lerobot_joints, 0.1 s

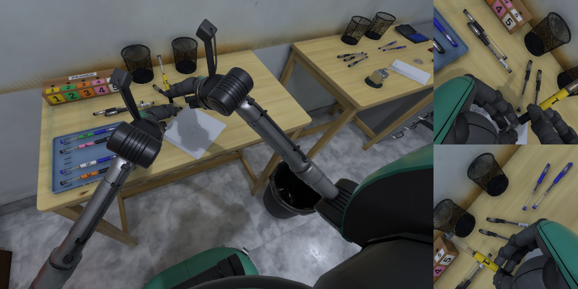R joints 21 27 -22 128 12 -77 119, 541 -106 883, 52 71 -47, 57 -70 -42, 5, tips 15 37 124, 24 57 125, 6 57 125, -10 43 56, -22 42 51. L joints 29 9 -48 113 -8 -73 135, 516 -96 847, 46 -80 -38, -62 -60 50, 5, tips 14 -36 124, 23 -56 125, 6 -56 125, -10 -43 56, -22 -42 51. Torso joints 194. Base. Head -24 46. Camera 151 -33 1228, 49 -28 -83, -40 -91 8
{"right_j1.pos": 20.9, "right_j2.pos": 27.3, "right_j3.pos": -21.8, "right_j4.pos": 128.1, "right_j5.pos": 12.0, "right_j6.pos": -76.6, "right_j7.pos": 119.2, "right_grip.pos": 5, "right_thumb_x.pos": 15.1, "right_thumb_y.pos": 36.7, "right_thumb_z.pos": 124.2, "right_index_x.pos": 23.5, "right_index_y.pos": 56.5, "right_index_z.pos": 125.3, "right_middle_x.pos": 5.7, "right_middle_y.pos": 56.7, "right_middle_z.pos": 125.1, "right_ring_x.pos": -9.9, "right_ring_y.pos": 43.0, "right_ring_z.pos": 55.7, "right_little_x.pos": -21.9, "right_little_y.pos": 42.0, "right_little_z.pos": 50.5, "left_j1.pos": 28.7, "left_j2.pos": 8.6, "left_j3.pos": -48.1, "left_j4.pos": 113.2, "left_j5.pos": -7.6, "left_j6.pos": -72.9, "left_j7.pos": 135.0, "left_grip.pos": 5, "left_thumb_x.pos": 13.9, "left_thumb_y.pos": -35.8, "left_thumb_z.pos": 123.9, "left_index_x.pos": 23.3, "left_index_y.pos": -55.8, "left_index_z.pos": 125.2, "left_middle_x.pos": 5.5, "left_middle_y.pos": -55.7, "left_middle_z.pos": 124.6, "left_ring_x.pos": -10.2, "left_ring_y.pos": -42.8, "left_ring_z.pos": 55.7, "left_little_x.pos": -21.8, "left_little_y.pos": -41.5, "left_little_z.pos": 50.7, "t1.pos": 193.8, "forward.pos": 0.0, "left.pos": 0.0, "turn_left.pos": 0.0, "pan.pos": -24.0, "tilt.pos": 46.1}

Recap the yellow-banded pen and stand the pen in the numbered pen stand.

{"right_j1.pos": 20.8, "right_j2.pos": 27.3, "right_j3.pos": -21.9, "right_j4.pos": 128.0, "right_j5.pos": 12.1, "right_j6.pos": -76.6, "right_j7.pos": 119.2, "right_grip.pos": 0, "right_thumb_x.pos": 15.1, "right_thumb_y.pos": 38.6, "right_thumb_z.pos": 123.7, "right_index_x.pos": 23.1, "right_index_y.pos": 55.5, "right_index_z.pos": 124.8, "right_middle_x.pos": 5.7, "right_middle_y.pos": 56.2, "right_middle_z.pos": 124.7, "right_ring_x.pos": -10.0, "right_ring_y.pos": 43.2, "right_ring_z.pos": 55.7, "right_little_x.pos": -21.5, "right_little_y.pos": 42.1, "right_little_z.pos": 50.4, "left_j1.pos": 28.8, "left_j2.pos": 8.6, "left_j3.pos": -48.1, "left_j4.pos": 113.3, "left_j5.pos": -7.6, "left_j6.pos": -72.9, "left_j7.pos": 135.0, "left_grip.pos": 0, "left_thumb_x.pos": 15.5, "left_thumb_y.pos": -47.8, "left_thumb_z.pos": 120.4, "left_index_x.pos": 22.3, "left_index_y.pos": -49.4, "left_index_z.pos": 122.7, "left_middle_x.pos": 5.5, "left_middle_y.pos": -50.2, "left_middle_z.pos": 122.1, "left_ring_x.pos": -10.6, "left_ring_y.pos": -42.3, "left_ring_z.pos": 56.0, "left_little_x.pos": -21.3, "left_little_y.pos": -41.0, "left_little_z.pos": 51.6, "t1.pos": 193.8, "forward.pos": 0.0, "left.pos": 0.0, "turn_left.pos": 0.0, "pan.pos": -23.9, "tilt.pos": 46.0}
